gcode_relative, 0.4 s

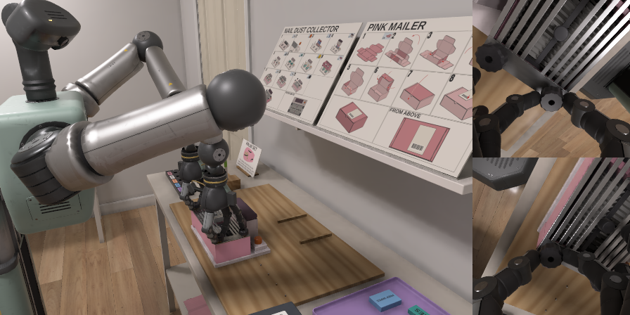R 413 -120 108, 0 1 -100, 82 58 0, 20, tips 0 -20 145, 23 78 145, 0 18 147, -23 78 145. L 413 97 107, 1 0 -100, -83 -56 -1, 21, tips 0 20 145, 23 -79 144, 0 -18 146, -23 -78 145. Base. Camera 145 -936 614, 35 88 -32, 92 -39 -4

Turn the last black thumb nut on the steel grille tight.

T1 G91 G1 X0.0 Y0.0 Z-0.5 A0.1 B-0.4 C14.1 S21.5
T1 M100 (thumb) 0.0 -12.0 4.2
T1 M100 (middle) 0.0 18.0 7.0
T2 G91 G1 X-0.6 Y-0.1 Z0.1 A-0.4 B0.3 C14.2 S22.4
T2 M100 (thumb) 0.0 12.4 3.6
T2 M100 (index) 0.0 -1.2 0.0
T2 M100 (middle) 0.0 -15.7 4.9
